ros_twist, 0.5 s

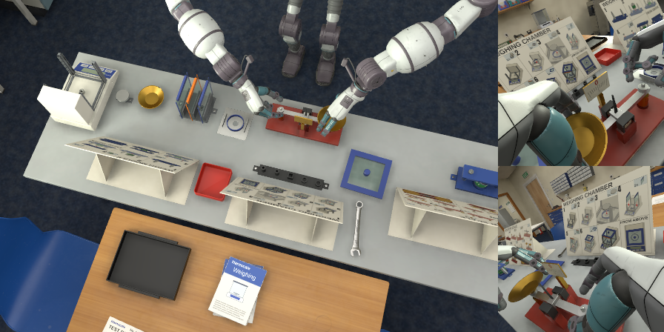R 748 21 123, -25 77 -59, 96 28 -4, 26, tips 22 26 153, 22 90 155, 8 54 93. L 739 224 128, -6 -20 -98, -95 32 -1, 117, tips 22 11 153, 30 -126 155, 5 -127 155. Base. Camera 1622 269 1933, -32 -15 -94, -28 96 -6

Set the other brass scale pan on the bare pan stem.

right_twist: {linear: {x: 0.000, y: 0.000, z: 0.000}, angular: {x: 0.00, y: 0.00, z: 0.00}}
right_gripper: {position: 0.026}
right_thumb: {thumb_x: 0.000, thumb_y: 0.000, thumb_z: 0.000}
right_index: {index_x: 0.000, index_y: 0.000, index_z: 0.000}
right_middle: {middle_x: 0.000, middle_y: 0.000, middle_z: 0.000}
left_twist: {linear: {x: 0.000, y: 0.000, z: 0.034}, angular: {x: 0.00, y: 0.00, z: 0.00}}
left_gripper: {position: 0.119}
left_thumb: {thumb_x: 0.000, thumb_y: 0.000, thumb_z: 0.000}
left_index: {index_x: 0.000, index_y: -0.007, index_z: -0.003}
left_middle: {middle_x: 0.000, middle_y: 0.000, middle_z: 0.000}
cmd_vel: {linear: {x: 0.000, y: 0.000}, angular: {z: 0.000}}
